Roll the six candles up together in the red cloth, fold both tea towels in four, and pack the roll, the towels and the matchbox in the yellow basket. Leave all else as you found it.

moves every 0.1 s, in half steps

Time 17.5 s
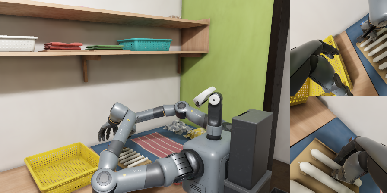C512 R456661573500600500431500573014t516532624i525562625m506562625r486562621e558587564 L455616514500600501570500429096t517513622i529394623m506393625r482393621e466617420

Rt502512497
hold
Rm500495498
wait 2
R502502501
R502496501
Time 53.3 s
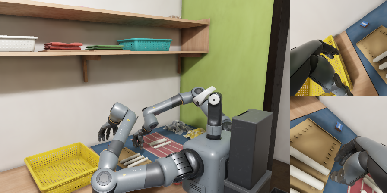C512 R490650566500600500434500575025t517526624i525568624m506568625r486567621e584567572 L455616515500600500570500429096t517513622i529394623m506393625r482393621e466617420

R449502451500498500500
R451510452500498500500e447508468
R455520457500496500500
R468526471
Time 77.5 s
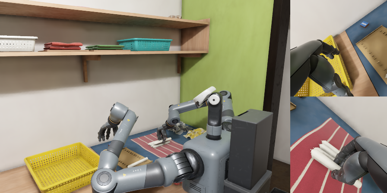C512 R529654603500600499439501579013t517530624i525560625m506560625r486559621e627574582 L455615515500600500570500429096t517513622i529394623m506393625r482393621e466617420

R476500535
R475500534
R475500534
R477500533
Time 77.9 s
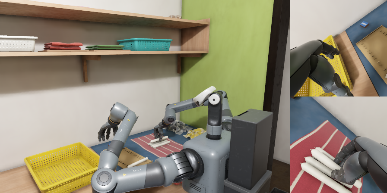C512 R523654611500600499439501579013t517530624i525560625m506560625r486559621e622574583 L455616515500600501570500429096t517513622i529394623m506393625r482393621e466616420

R481498526
R487498520
hold
R498500504
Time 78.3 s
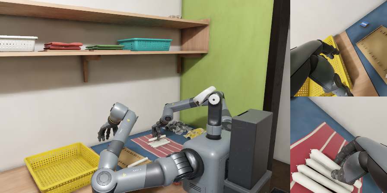C512 R520654615500600499439500579013t517530624i525560625m506560625r486559621e618575584 L455616515500600501570500429096t517513622i529394623m506393625r482393621e466616420

R500500500
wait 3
R502502501
R502504501
R502506501
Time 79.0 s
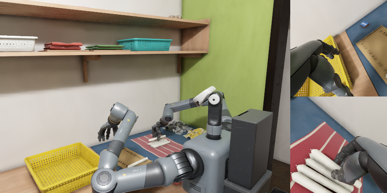C512 R520654616500600500439500579013t517530624i525560625m506560625r486559621e618576584 L455616515500600501570500429096t517513622i529394623m506393625r482393621e466616420

R501506498501498498500
R501506498
R502506501500498500500
R502506501
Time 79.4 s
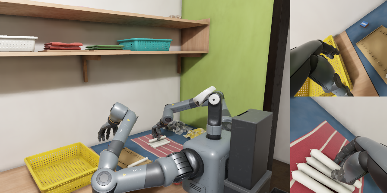C512 R520656616500600500438500579013t517530624i525560625m506560625r486559621e618576585 L455616515501600501570500429096t517513622i529394623m506393625r482393621e466616420

R502504501
R500504500500498500500
R500506500
R500506500
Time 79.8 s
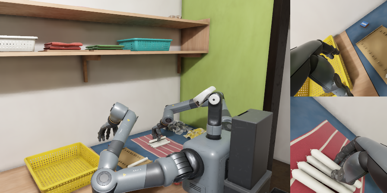C512 R520657616500600500437500578013t517530624i525560625m506560625r486559621e618577585 L455616515500600501570500429096t517513622i529394623m506393625r482393621e466616420

R501506498
R501504498
R500504500
hold
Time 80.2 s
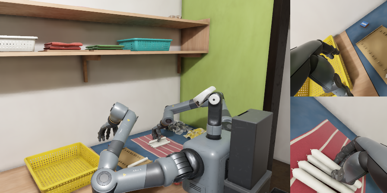C512 R520658616500600500437500578013t517530624i525560625m506560625r486559621e618577585 L455615514500600501570500429096t517513622i529394623m506393625r482393621e466616420

R500504500
hold
R500500500
hold
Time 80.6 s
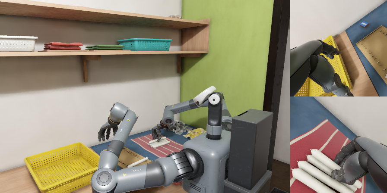C512 R520658616500600500437500578013t517530624i525560625m506560625r486559621e618577585 L455615514500600501570500429096t517513622i529394623m506393625r482393621e466616420

hold
hold
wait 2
R501500498
hold
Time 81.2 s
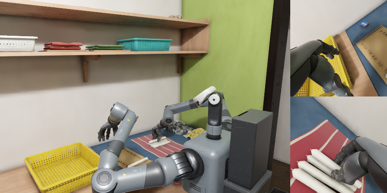C512 R521658616500600500437500578013t517530624i525560625m506560625r486559621e618577585 L455616514500600501570500429096t517513622i529394623m506393625r482393621e466616420

R500500500
hold
hold
hold
R500498500t501506499i500497500m500499500r500499500
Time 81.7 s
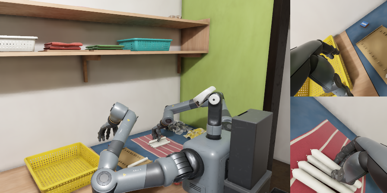C512 R520658616500600500437500578013t517530624i525560625m506560625r486559621e618577585 L455615515500600501570500429096t517513622i529394623m506393625r482393621e466616420

Rt500501500i500499500m500499500r500499500
Rt500499500i500501500m500501500r500501500
Rt500498500i500501500m500502500r500502500
Rt500498500i500502500m500503500r500503500
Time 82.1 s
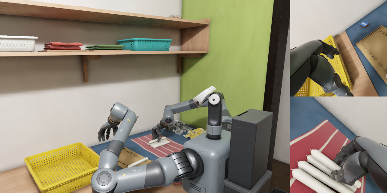C512 R520658616500600500437500578017t517528624i525562625m506562625r486560621e618577585 L455616515500600501570500429096t517513622i529394623m506393625r482393621e466616420

Rt500498500i500503500m500503500r500503500
Rt500497500i501505500m500505500r499507500
Rt500499500
hold
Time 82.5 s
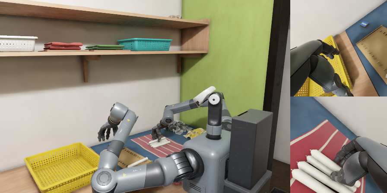C512 R520658616500600500437500578024t517526624i525567625m506567625r486567621e618577585 L455616515500600501570500429096t517513622i529394623m506393625r482393621e466616420

hold
Rm500500499
hold
R500496500
R500482500
R499466497
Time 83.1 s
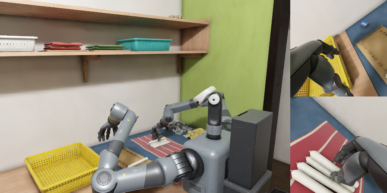C512 R520655616500600500437500578024t517526624i525567625m506567624r486568621e619576585 L455616515501600500570500429096t517513622i529394623m506393625r482393621e466616420

R494456483
R485454465
R478470445500498500500
R473492433
